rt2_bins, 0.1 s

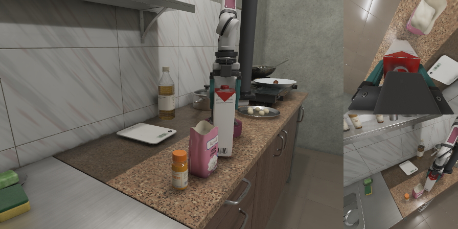R 86 227 982, 0 0 -100, 94 -33 0, 67. Camera 361 928 1168, -14 -95 -28, -99 15 -2

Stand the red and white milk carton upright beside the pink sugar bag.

0 128 128 125 128 128 128 74
